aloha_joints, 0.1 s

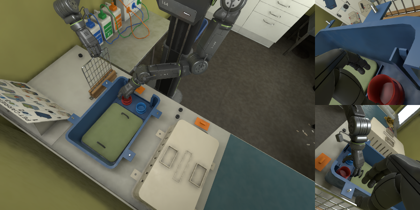R joints 43 68 -51 107 102 -65 -55, 441 -255 307, 0 0 -100, 16 99 0, 23, tips 13 22 104, 18 57 105, 3 58 105, -10 59 102, -23 61 92. L joints 17 3 -50 79 3 -53 23, 457 -73 82, -1 -2 -100, -86 50 0, 66, tips 12 0 104, 20 -78 106, 5 -78 105, -9 -34 53, -18 -33 48. Torso joints 925. Base. Camera 818 240 903, -44 -13 -89, -50 85 12
[0.304, 0.047, -0.878, 1.372, 0.046, -0.919, 0.398, 0.82, 0.012, 0.000, 0.104, 0.020, -0.078, 0.106, 0.005, -0.078, 0.105, -0.009, -0.034, 0.053, -0.018, -0.033, 0.048, 0.753, 1.187, -0.895, 1.863, 1.783, -1.136, -0.952, 0.28, 0.013, 0.022, 0.104, 0.018, 0.057, 0.105, 0.003, 0.058, 0.105, -0.010, 0.059, 0.102, -0.023, 0.061, 0.092, 0.925, 0.000, 0.000, 0.000]

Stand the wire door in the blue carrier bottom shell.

[0.306, 0.049, -0.877, 1.384, 0.049, -0.932, 0.396, 0.83, 0.012, 0.001, 0.104, 0.020, -0.078, 0.106, 0.005, -0.078, 0.105, -0.009, -0.034, 0.055, -0.018, -0.033, 0.048, 0.763, 1.170, -0.887, 1.793, 1.849, -1.244, -1.141, 0.33, 0.013, 0.020, 0.105, 0.017, 0.059, 0.105, 0.004, 0.059, 0.106, -0.010, 0.059, 0.102, -0.023, 0.061, 0.092, 0.925, 0.000, 0.000, 0.000]
